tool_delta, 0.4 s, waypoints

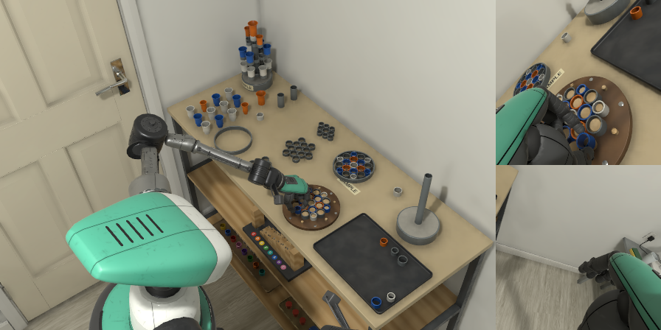R 188 1133 508, 0 100 0, 97 0 23, 96, tips 15 -12 123, 21 106 124, 4 106 125, -13 107 122, -28 104 102. L 50 1353 1128, 3 100 0, -94 3 -33, 10, tips 16 -29 124, 16 -62 126, 7 -45 64, -10 -42 58, -22 -41 53. Base. Camera 1395, -6 71 70, 100 8 0

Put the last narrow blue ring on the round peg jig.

R500500500 L500500496500500500511t500509500i500490500m500500502r500500502l500500502 B500500500
